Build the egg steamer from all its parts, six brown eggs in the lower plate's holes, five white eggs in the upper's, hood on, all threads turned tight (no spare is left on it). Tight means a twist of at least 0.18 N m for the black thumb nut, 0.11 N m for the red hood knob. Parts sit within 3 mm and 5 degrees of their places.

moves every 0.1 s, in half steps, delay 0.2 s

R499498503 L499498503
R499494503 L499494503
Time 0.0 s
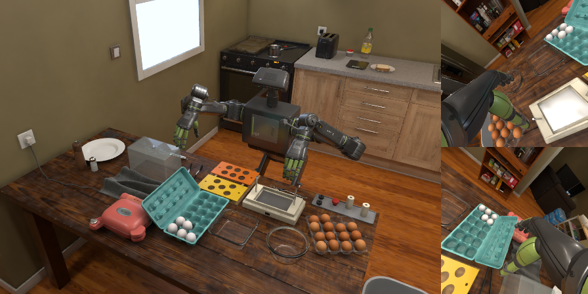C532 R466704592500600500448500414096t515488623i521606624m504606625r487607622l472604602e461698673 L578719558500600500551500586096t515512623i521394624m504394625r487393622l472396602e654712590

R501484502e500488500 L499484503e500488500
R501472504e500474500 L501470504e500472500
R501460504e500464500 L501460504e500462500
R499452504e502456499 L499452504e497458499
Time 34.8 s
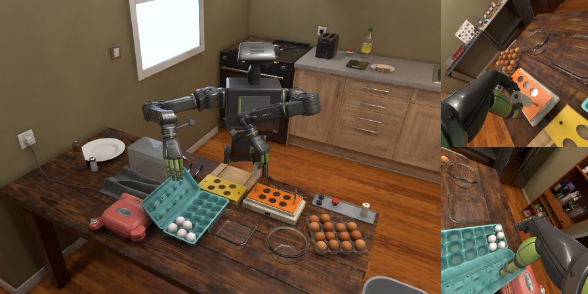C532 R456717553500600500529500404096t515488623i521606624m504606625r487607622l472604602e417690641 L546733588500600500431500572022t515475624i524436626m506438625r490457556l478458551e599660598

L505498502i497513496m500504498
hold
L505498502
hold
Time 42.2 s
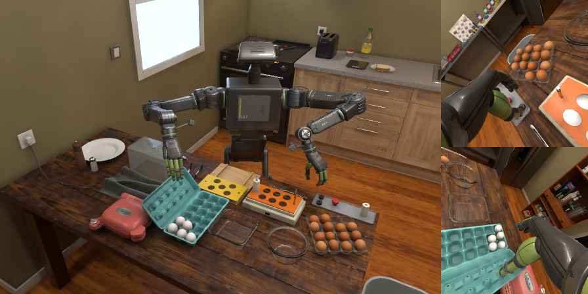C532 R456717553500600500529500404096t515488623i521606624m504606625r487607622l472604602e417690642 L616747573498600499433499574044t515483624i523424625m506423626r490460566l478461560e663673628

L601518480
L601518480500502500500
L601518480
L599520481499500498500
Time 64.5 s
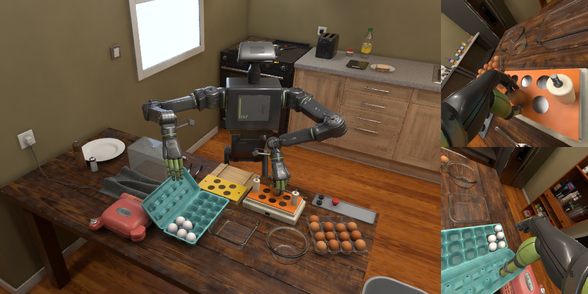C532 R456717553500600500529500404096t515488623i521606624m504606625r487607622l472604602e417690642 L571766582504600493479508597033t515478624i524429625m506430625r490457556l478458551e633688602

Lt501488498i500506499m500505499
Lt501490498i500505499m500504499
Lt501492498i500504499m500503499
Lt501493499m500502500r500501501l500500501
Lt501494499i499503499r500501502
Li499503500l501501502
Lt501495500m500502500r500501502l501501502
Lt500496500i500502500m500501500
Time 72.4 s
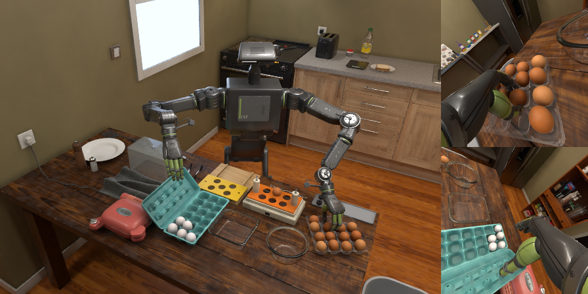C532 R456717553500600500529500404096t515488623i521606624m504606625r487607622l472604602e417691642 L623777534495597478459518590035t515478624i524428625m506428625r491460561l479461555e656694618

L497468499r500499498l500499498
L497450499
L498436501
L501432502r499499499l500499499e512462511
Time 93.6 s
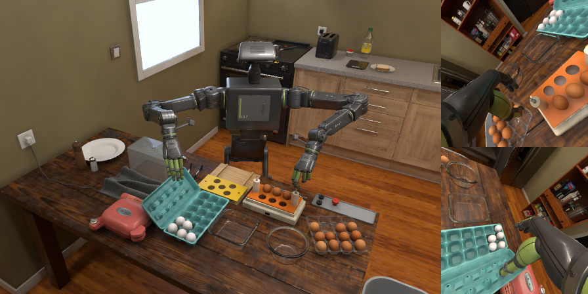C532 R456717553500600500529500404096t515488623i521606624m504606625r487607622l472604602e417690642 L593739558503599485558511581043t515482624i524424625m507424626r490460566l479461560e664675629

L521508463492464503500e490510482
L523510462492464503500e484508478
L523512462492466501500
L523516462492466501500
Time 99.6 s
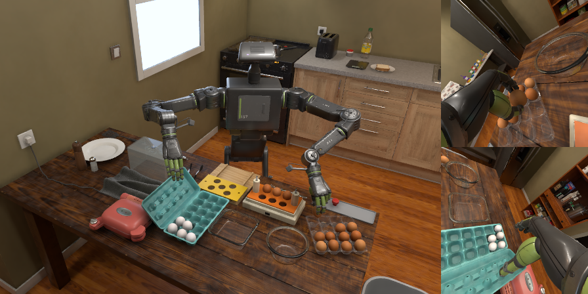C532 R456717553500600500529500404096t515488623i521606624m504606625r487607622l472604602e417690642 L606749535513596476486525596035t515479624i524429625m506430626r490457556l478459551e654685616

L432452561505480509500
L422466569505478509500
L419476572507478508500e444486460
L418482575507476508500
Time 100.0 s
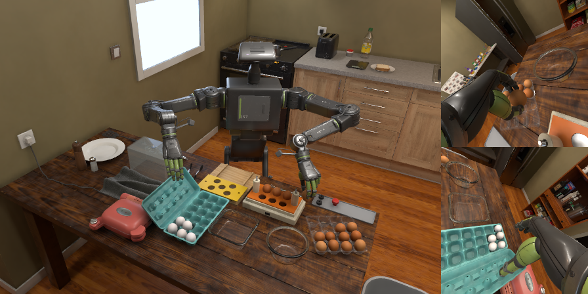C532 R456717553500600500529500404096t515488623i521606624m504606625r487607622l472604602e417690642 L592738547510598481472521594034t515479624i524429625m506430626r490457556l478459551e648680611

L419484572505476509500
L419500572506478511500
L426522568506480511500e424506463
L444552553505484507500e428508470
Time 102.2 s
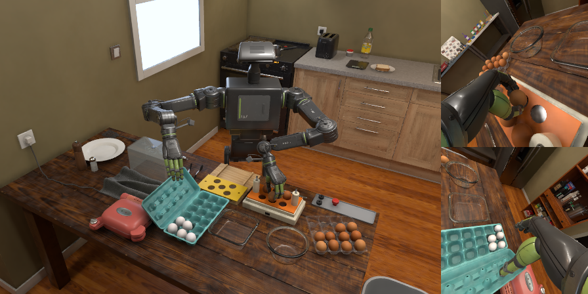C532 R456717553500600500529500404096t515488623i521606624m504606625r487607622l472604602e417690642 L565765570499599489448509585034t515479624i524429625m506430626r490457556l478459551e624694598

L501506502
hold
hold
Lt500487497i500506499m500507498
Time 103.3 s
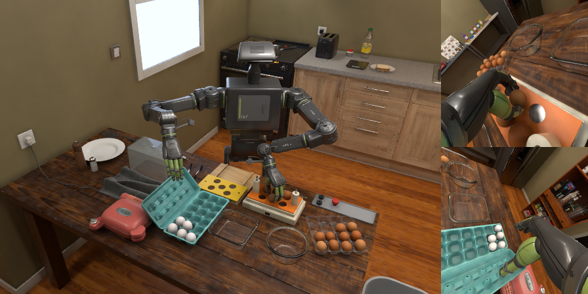C532 R456717553500600500529500404096t515488623i521606624m504606625r487607622l472604602e417690642 L565767570499599489448509585036t515480624i524428625m506429625r490458557l478459551e624695599

Lt500497500i500502500m500502500
Lt500499500i500501500m500501500r500500499l500500499
Lt500501500i500499500m500499500
Lt500503500i500497500m500497500
Lt500503500i500496500m500497500l500499499
hold
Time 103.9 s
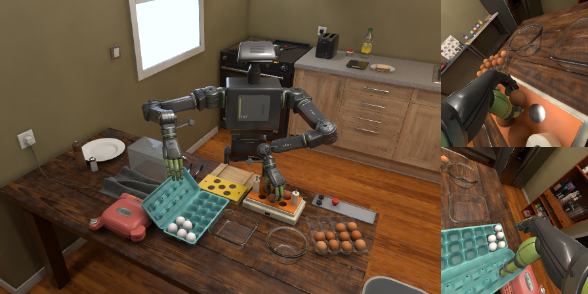C532 R456717553500600500529500404096t515488623i521606624m504606625r487607622l472604602e417690642 L565767570499599489448509585039t515481625i524427625m506427626r490459558l478459552e624695599

Li500499500m500497500r500500502l500500502
Lr500501504l500500503
Ll500500503
Lr500500504l501502505
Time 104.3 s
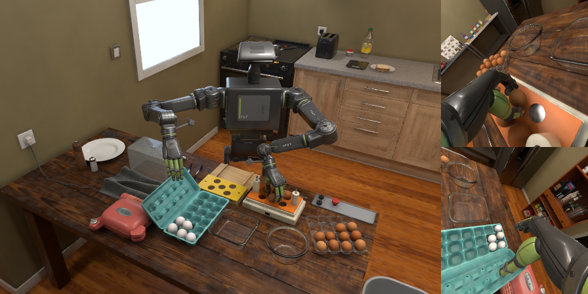C532 R456717553500600500529500404096t515488623i521606624m504606625r487607622l472604602e417690642 L565767570499599489448509585044t515483624i524424625m506424626r490459560l478459554e624695599

L503496501r500499503l501502503
L503494501i500499500r500500502l501501503
L503492501r500500502l500500502
L501484502
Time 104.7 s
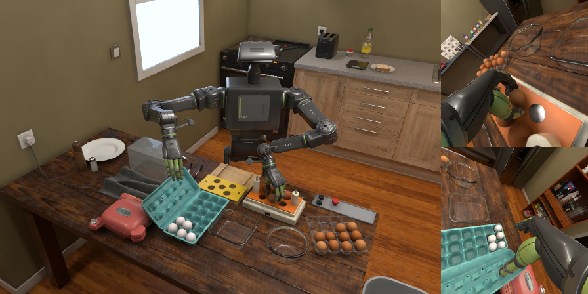C532 R456717553500600500529500404096t515488623i521606624m504606625r487607622l472604602e417690642 L565766570499599489448509585045t515483624i524424625m506423626r490459564l479461558e624695599

L501472502
L501446502r500501501e506464498
L503424501e508452499
Re501504497 L504408501e511446502
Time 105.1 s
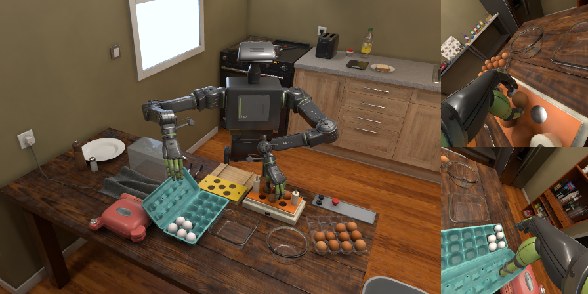C532 R456717553500600500529500404096t515488623i521606624m504606625r487607622l472604602e417690642 L565760570499599489448509585045t515483624i524423625m506423626r490459565l478461559e625691598

L511404496e515446507
L530410481e535452515
L551428465498498501500e548462523
L570466452e557478529
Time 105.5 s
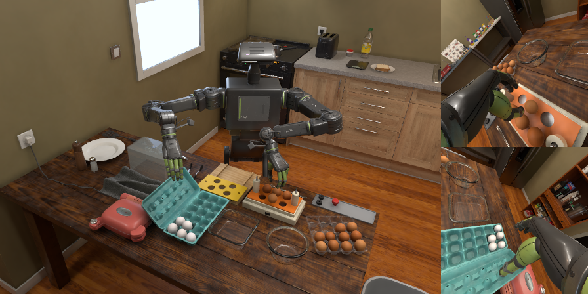C532 R456717553500600500529500404096t515488623i521606624m504606625r487607622l472604602e417691641 L569738567499599489448509585045t515483624i524423625m506423626r490460566l478461559e630680600

L580502445496498501500
L583518442496496499500
L583524442496496499500
L582528442496498501500e544512529
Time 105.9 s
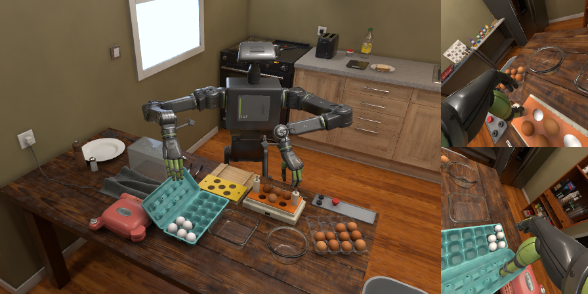C532 R456717553500600500529500404096t515488623i521606624m504606625r487607622l472604602e417690641 L584738556499599487446510584045t515483624i524423625m506423626r490460566l478461560e642678607

L582528444496498501500
L582524444496498499500
L582526444496496499500
L582528444496496501500
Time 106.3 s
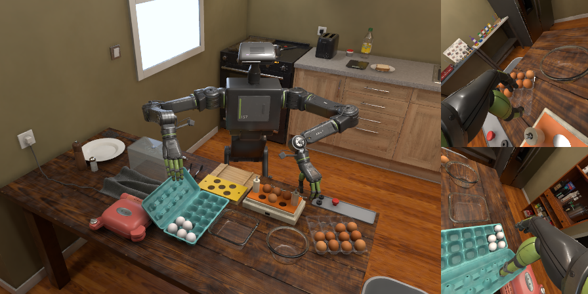C532 R456717553500600500529500404096t515488623i521606624m504606625r487607622l472604602e417691642 L601744543499599485445512583045t515483624i524423625m506423626r490460566l478461560e651681613

L583526442494498502500e515516512
L582526442494498502500e506510506
L582526442496496499500
L580526443496496499500
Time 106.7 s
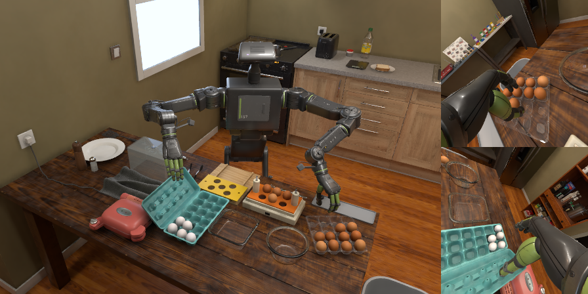C532 R456717553500600500529500404096t515488623i521606624m504606625r487607622l472604602e417690642 L619751530499598482443514581045t515483624i524423625m506423626r490460566l478461560e654685616

L580524443
L580526443496498501500
L578526443494496502500
L568532451e469522477
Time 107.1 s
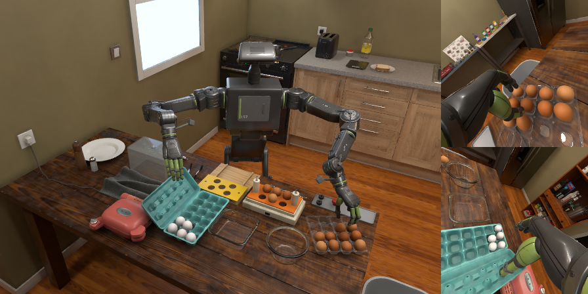C532 R456717553500600500529500404096t515488623i521606624m504606625r487607622l472604602e417691642 L637757518499598480441515580045t515483624i524423625m506423626r490460566l478461560e652689615

L554534460496498499500e466526476
L529530475e473528482
L510528492e482524489
L500512500
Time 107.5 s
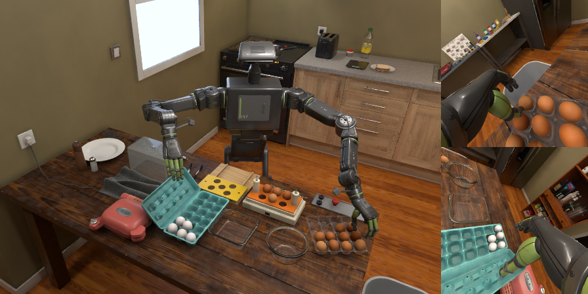C532 R456717553500600500529500404096t515488623i521606624m504606625r487607622l472604602e417691642 L650764509499598478440517578045t515483624i524423625m506423626r490460566l478461560e647695611

hold
hold
hold
hold
hold
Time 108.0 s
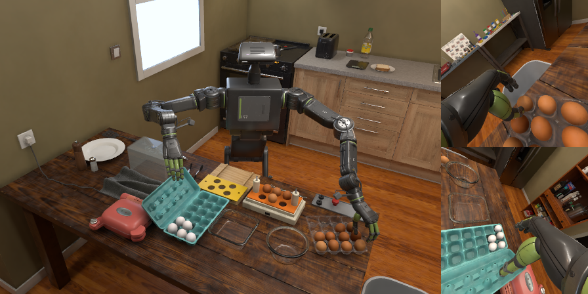C532 R456717553500600500529500404096t515488623i521606624m504606625r487607622l472604602e417691642 L650766509500598478440517578045t515483624i524423625m506423626r490460566l478461560e646696610

L499498503
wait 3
L499508503t500502500i500497500m501497499
L501520504
L501530504m500498500
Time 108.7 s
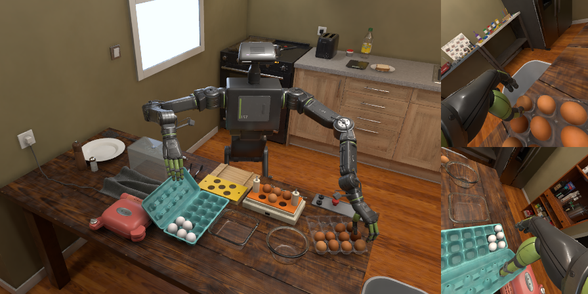C532 R456717553500600500529500404096t515488623i521606624m504606625r487607622l472604602e417691642 L649767509499598478440517578046t515484624i524423625m506423626r490460566l478461560e646697610

L503536503500498500500
L501532502
L499524503
L501512502
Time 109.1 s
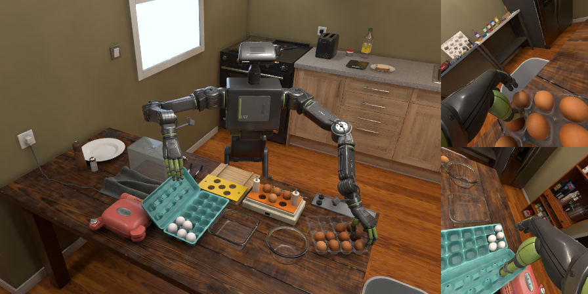C532 R456717553500600500529500404096t515488623i521606624m504606625r487607622l472604602e417691642 L649774509500598478440517578049t515485624i524420625m506421625r490460566l478461560e643701609

hold
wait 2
Lt500494500i500505500m500505500
hold
Lm500505500
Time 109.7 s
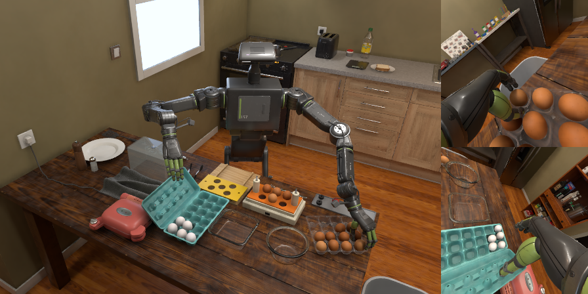C532 R456717553500600500529500404096t515488623i521606624m504606625r487607622l472604602e417691642 L650776509500598478440517578049t515485624i524420625m506421626r490460566l478461560e642702609

Lt500495500i500505500m500505500
Lt500496500i500505500m500505500
Lt500501500m500506500
L499498504t500496499i499501500m500502499
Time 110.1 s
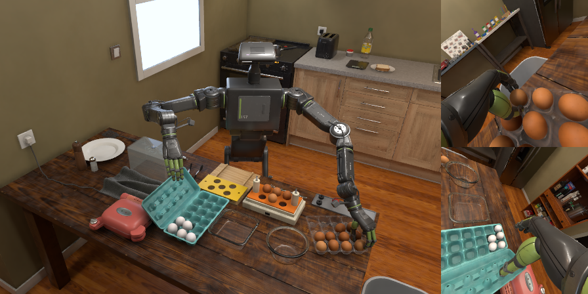C532 R456717553500600500529500404096t515488623i521606624m504606625r487607622l472604602e417691642 L650776509500598478440517578037t515479625i524426625m506427626r490460566l478461560e642702609

Lt501489498i499503499m500504498r500500498l501500498
Lt502482496i499506499m500506497r500500497
Lt502482496i499508498m500508497l501500497
Li499509498m500509497r500500497
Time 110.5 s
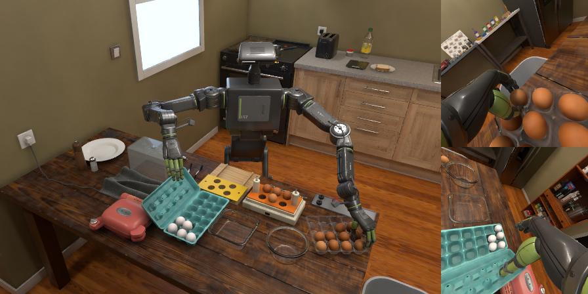C532 R456717553500600500529500404096t515488623i521606624m504606625r487607622l472604602e417691642 L649776509500598478440517578036t515478624i524427625m506428625r490460565l479461559e642702609

Lt501486497i499508499m500508498r500500497l500500498
Lt500488498i499506499m500506499l500500498
Lr500500497l500500498
Ll500499498
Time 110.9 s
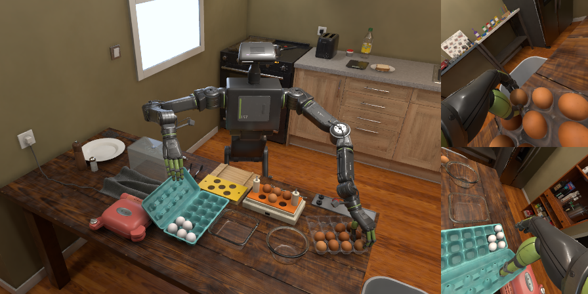C532 R456717553500600500529500404096t515488623i521606624m504606625r487607622l472604602e417691642 L649776509500598478440517578035t515478624i524427625m506428625r490460561l479461555e642702609

L500492500r500499497l500499498
L497482499
L497464499r500499498l500499498
L498448501e511468502
L494434508500504500500m500507498r499499499e524460509
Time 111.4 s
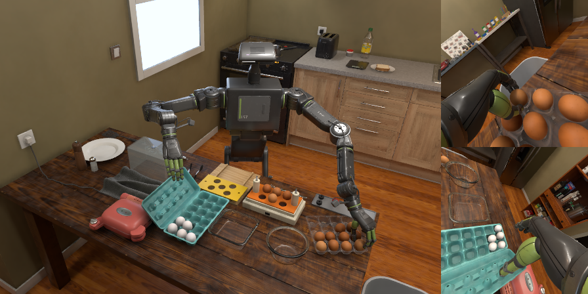C532 R456717553500600500529500404096t515488623i521606624m504606625r487607622l472604602e417691642 L649774508500598478440517578035t515478624i524428625m506428626r490459558l479460553e643701609

L482424517500512500500t501485497i499507499m500508498l500499499e536456519
L467432528499522498500t501483496i499508498m500509497r500499499e541456528
L450448539499530496500r500499499
L442466546501536496500i499509498r500498499
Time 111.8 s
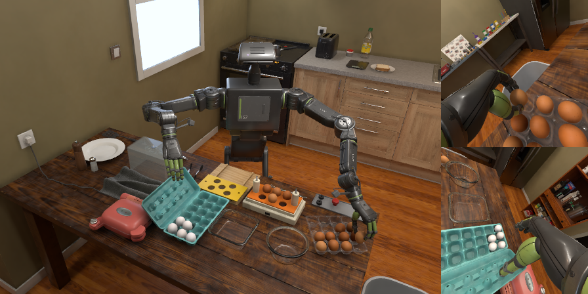C532 R456717553500600500529500404096t515488623i521606624m504606625r487607622l472604602e417691642 L646760510499597478444518581035t515478624i524428625m506428626r490459557l478458551e651691613

L440474546501538496500
L440476546499538496500
L440476546499538496500
L440476548501538497500
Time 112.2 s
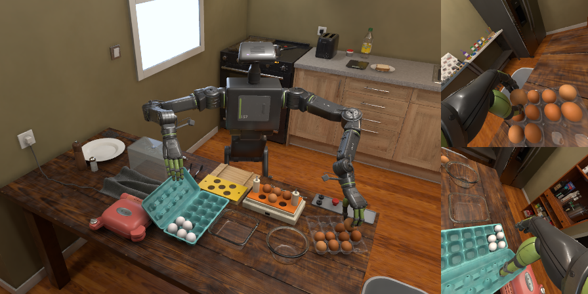C532 R456717553500600500529500404096t515488623i521606624m504606625r487607622l472604602e417690642 L633753519497597478468520593034t515478624i524428625m506429625r490457556l478458551e658687620

Re501502497 L440476546501538497500e515480518
L440476546501538496500e512476517
L440476546499538496500
L438476547499538496500
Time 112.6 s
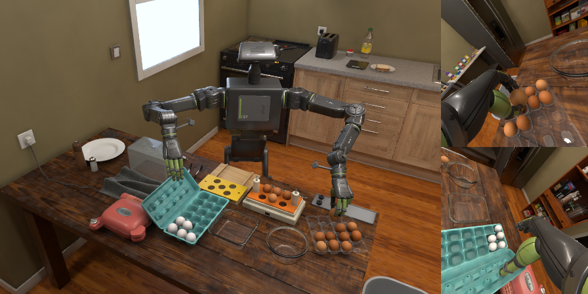C532 R456717553500600500529500404096t515488623i521606624m504606625r487607622l472604602e417691642 L620748529493598479496520598034t515478624i524428625m506429625r490457556l478458551e662683625

L440476546501536496500
L440476546501536496500
L440476546501538496500
L440476546501538496500e495472498
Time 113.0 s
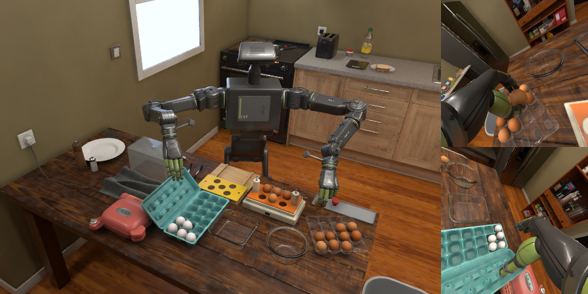C532 R456717553500600500529500404096t515488623i521606624m504606625r487607622l472604602e417691641 L607743538492598481524521595034t515478624i524428625m506429625r490457556l478458551e664680628

L440476546499536498500
L438476547499538498500
L440478546501538496500
L440474546501538496500
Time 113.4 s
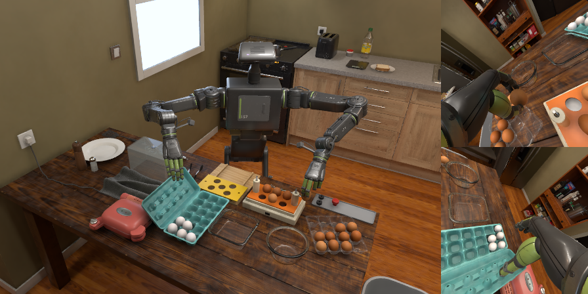C532 R456717553500600500529500404096t515488623i521606624m504606625r487607622l472604602e417691641 L593739548489598483550520584034t515478624i524428625m506429625r490457556l478458551e663675627

L440476546501538496500t500484496i499507499m500507498
L440474546499538496500t500482496i499508499m500508498
L440476546499536496500
L440476546501536496500t501483496m500509497e478486478
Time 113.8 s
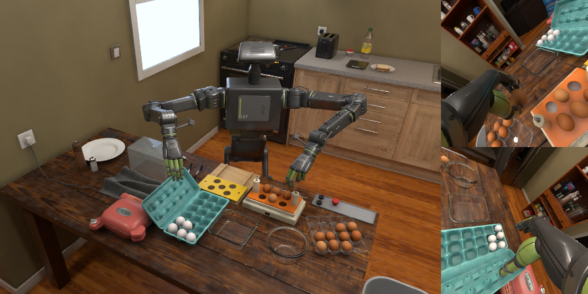C532 R456717553500600500529500404096t515488623i521606624m504606625r487607622l472604602e417691641 L580734558489598486572517567034t515478624i524428625m506429625r490457556l478458551e660671625

L440476546501538496500e474488475
L440482546499538496500e474496473
L440492546499538496500e471502470
L445514544501534496500e467508467
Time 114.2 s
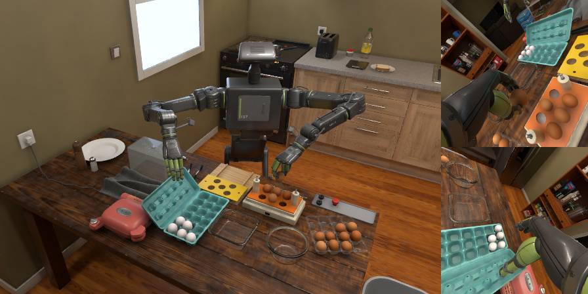C532 R456717553500600500529500404096t515488623i521606624m504606625r487607622l472604602e417691641 L566729567489599489589515544034t514477624i524428625m506428625r490457556l478458551e656669620

L452546538501530497500e469526464
L467570528500522500500e472538467
L486582513500510500500t502486497i499507499m500507498e481540477
L498586505t502484496i499508498m500508497e485540482
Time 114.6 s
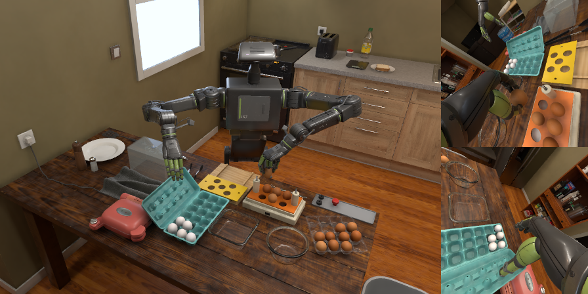C532 R456717553500600500529500404096t515488623i521606624m504606625r487607622l472604602e417690642 L554735576489599492597512521034t514477624i524428625m506428625r490457556l478458551e649673613

L501586504t501488497i499506498m500506498e487542486
Re499494498 L503570503t501486497i499507498m500507498e490534489
L503550503t501488498i499505499m500506499e491528493
L501522502t501487497i499506499e494512494
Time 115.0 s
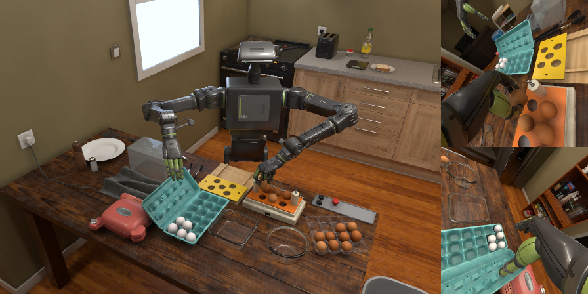C532 R456717553500600500529500404096t515488623i521606624m504606625r487607622l472604602e417691642 L553754576490599492598512519034t515478624i524428625m506429625r490457556l478458551e646682610

Re501498497
Lm500506498
L503502503500500500500t501488498i499506499
hold
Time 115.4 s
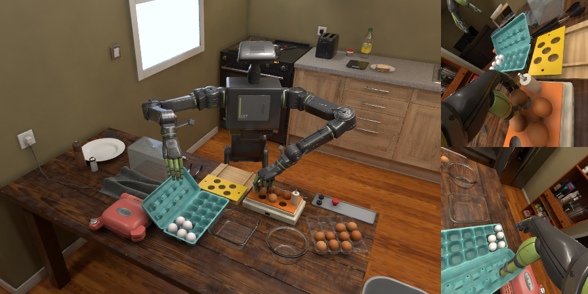C532 R456717553500600500529500404096t515488623i521606624m504606625r487607622l472604602e417690642 L553759576489599492598512519035t515478624i524428625m506428626r490457556l478458551e646684609

hold
hold
hold
hold
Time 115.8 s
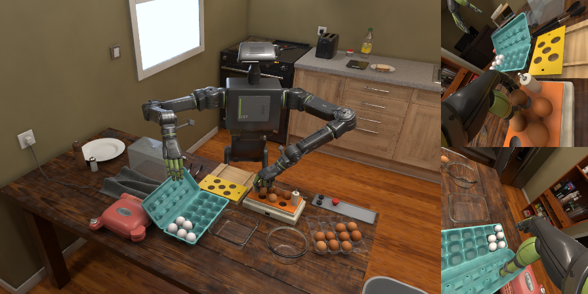C532 R456717553500600500529500404096t515488623i521606624m504606625r487607622l472604602e417690642 L553759577489599492598512519035t515478624i524428625m506429626r490457556l478458551e646684609

hold
hold
L503498503
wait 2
L503498501
hold
L503500501
L503506501498500501500
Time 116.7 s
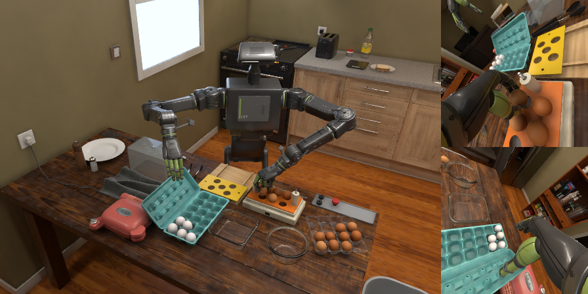C532 R456717553500600500529500404096t515488623i521606624m504606625r487607622l472604602e417690642 L554759576489599492598512519035t515478624i524428625m506429626r490457556l478458551e646684609

L504516501497500503500
L504522501495500504500e499512498
L503526501e494508496
L501520502
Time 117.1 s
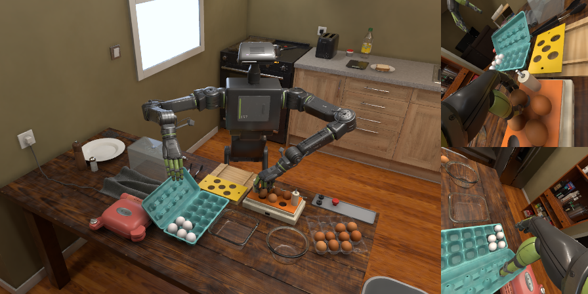C532 R456717553500600500529500404096t515488623i521606624m504606625r487607622l472604602e417690642 L554763576488599490597514519035t515478624i524428625m506429626r490457556l478458551e646686609

L501514502
hold
Lt500487497
Lt500485497i499507499m500507498
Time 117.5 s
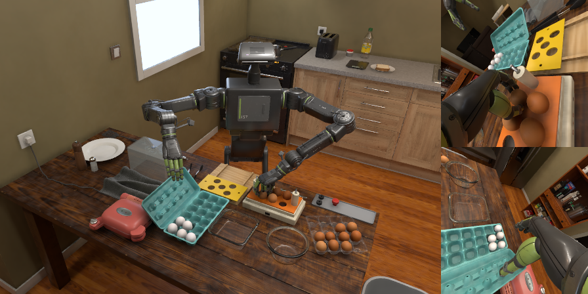C532 R456717553500600500529500404096t515488623i521606624m504606625r487607622l472604602e417690642 L554766576488599489597514518035t515478624i524428625m506429625r490457556l478458551e645687609

Lt500483496i499508499m500508498
Lt501485497i499507499m500507498
Lt500488498i499505499m500506498
Lt500491498i500504499m500505498
Lt500493499i500503499m500504499
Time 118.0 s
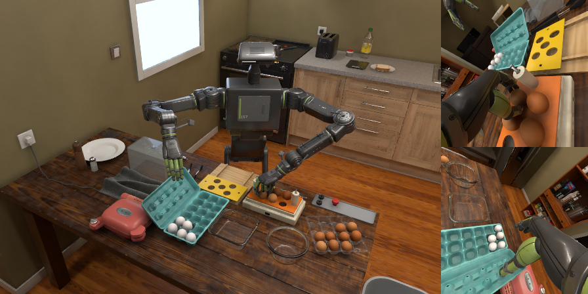C532 R456717553500600500529500404096t515488623i521606624m504606625r487607622l472604602e417690642 L554766576488599489597514518035t514478624i524428625m506428625r490457556l478458551e645687609

Lt500494499m500503499r500500501
Lt500495500i499502500r500501502l501501501
Lt500495499m500502499l501501502
Lt500496499r500501503l501501503
Li500502500m500502500
Lt500497500i500501500m500502500
L503500501t500499500m500501500r500500499l500500499
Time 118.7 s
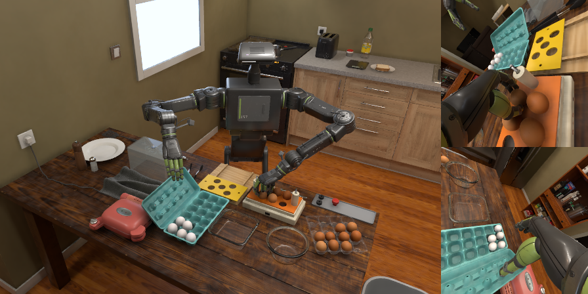C532 R456717553500600500529500404096t515488623i521606624m504606625r487607622l472604602e417690642 L554766576488599489597514518036t514479624i524427625m506428625r490458559l479459554e645687609

Lt500501500i500499500m500499500
Lt500503500i500497500m500497500r500500498
Lt500503500i500497500m500497500
hold
Lt500502500r500500502l500500501
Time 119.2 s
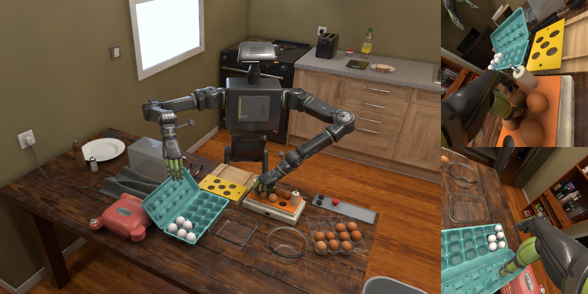C532 R456717553500600500529500404096t515488623i521606624m504606625r487607622l472604602e417690642 L554766576488599489597514518040t514480624i524425626m506426626r490458558l478459553e645687609

Lr500500503
Lt501500500r500501504l501502503
Lt501500500i499500500r500500504l501502503
L501496502l501502503
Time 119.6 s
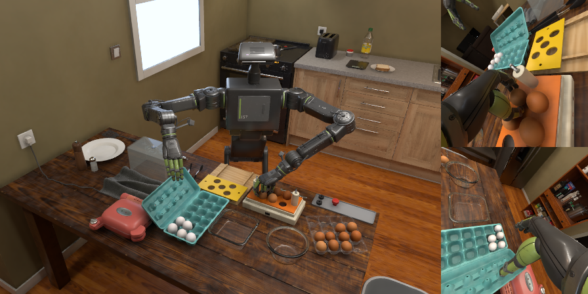C532 R456717553500600500529500404096t515488623i521606624m504606625r487607622l472604602e417690642 L554766576488599489597514518043t514483624i524424626m506424626r490458561l478460554e645687609

Lr500500502l500500502
L501492504r500500502l500500502
L501482504
L501470502r500500502l500500502
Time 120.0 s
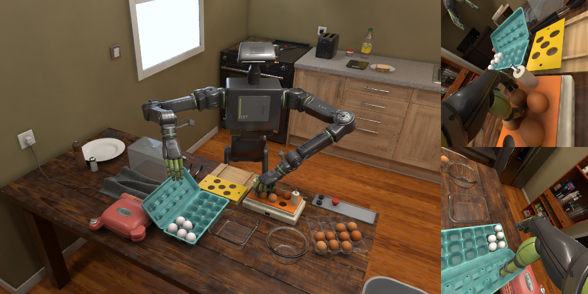C532 R456717553500600500529500404096t515488623i521606624m504606625r487607622l472604602e417690642 L554766576488599489597514518043t515483624i523424626m506424626r490459564l479461557e645687609

L501446502r500501501
L503422503
L503402501r500501501e513450514
L503396501
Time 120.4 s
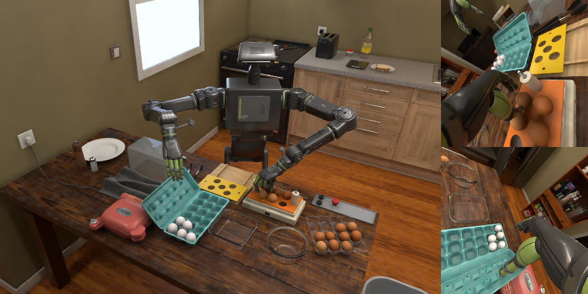C532 R456717553500600500529500404096t515488623i521606624m504606625r487607622l472604602e417690642 L554755576488599489597514518043t515483624i523424626m506424626r490459566l479461559e648682611

L508394499500496500500
L519400493501490502500
L535426484503480501500e525466529
L550458474503470503500e526474531
